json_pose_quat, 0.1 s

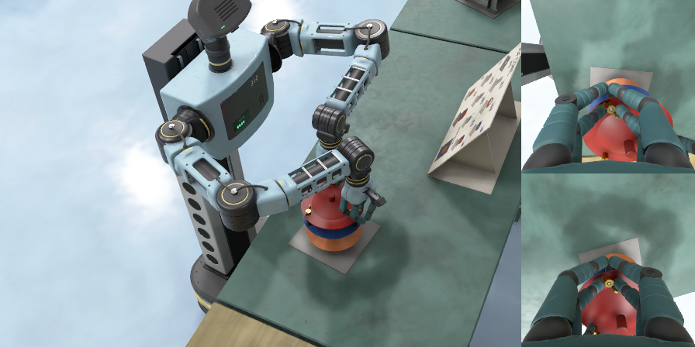R 508 -69 967, 6 -2 -100, -30 -95 0, 0, tips 19 -7 130, 19 8 130, -19 15 132, -19 -12 131. L 379 18 967, 0 5 -100, 100 4 0, 0, tips 18 7 131, 19 -8 131, -19 -9 131, -19 18 132. Base. Camera 1009 -954 2292, -46 49 -74, 81 57 -13
{"right": {"position": [0.508, -0.069, 0.967], "rotation": [0.005, 0.988, -0.150, 0.029], "gripper": 0.000, "thumb": [0.019, -0.007, 0.130], "index": [0.019, 0.008, 0.130], "middle": [-0.019, 0.015, 0.132], "ring": [-0.019, -0.012, 0.131]}, "left": {"position": [0.379, 0.018, 0.967], "rotation": [0.018, -0.692, -0.722, -0.018], "gripper": 0.000, "thumb": [0.018, 0.007, 0.131], "index": [0.019, -0.008, 0.131], "middle": [-0.019, -0.009, 0.131], "ring": [-0.019, 0.018, 0.132]}, "base": [0.000, 0.000, 0.000]}

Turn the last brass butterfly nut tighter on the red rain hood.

{"right": {"gripper": 0.017, "thumb": [0.019, -0.018, 0.131], "index": [0.019, 0.017, 0.131], "middle": [-0.019, 0.017, 0.132], "ring": [-0.019, -0.017, 0.131]}, "left": {"position": [0.379, 0.018, 0.966], "rotation": [0.019, -0.692, -0.721, -0.018], "gripper": 0.018, "thumb": [0.018, 0.018, 0.131], "index": [0.019, -0.018, 0.131], "middle": [-0.019, -0.017, 0.131], "ring": [-0.019, 0.017, 0.131]}}
